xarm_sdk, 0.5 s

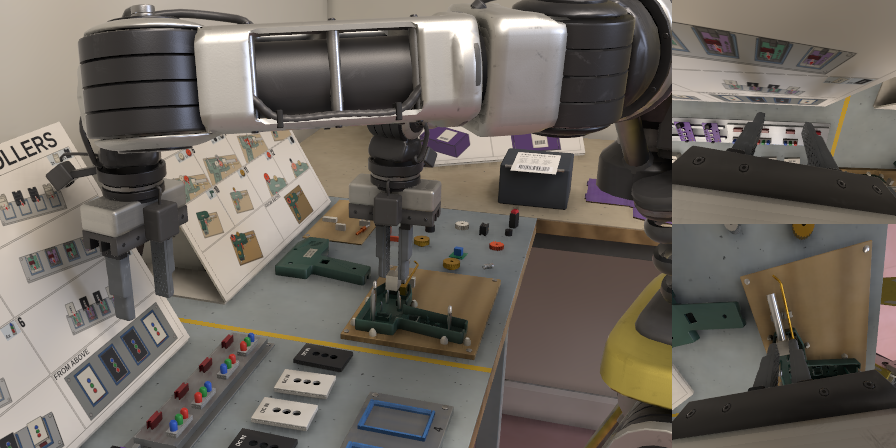R 347 -37 50, 0 -1 -100, -96 -28 0, 15. L 475 278 100, 0 0 -100, 11 -99 0, 52. Base. Camera -163 810 495, 54 -76 -36, -82 -58 -1
right.set_servo_cartesian([347.4, -37.1, 49.7, 179.8, -0.3, -73.7])
right.set_gripper_position(117)
left.set_servo_cartesian([474.6, 278.1, 99.9, -180.0, 0.1, 6.2])
left.set_gripper_position(406)
base.move(0.0, 0.0, 0.0)

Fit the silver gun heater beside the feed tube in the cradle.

right.set_servo_cartesian([347.6, -36.9, 40.2, 179.8, -0.3, -73.6])
right.set_gripper_position(69)
left.set_servo_cartesian([474.6, 278.2, 100.1, -180.0, 0.1, 6.2])
base.move(-0.2, 0.0, 0.0)
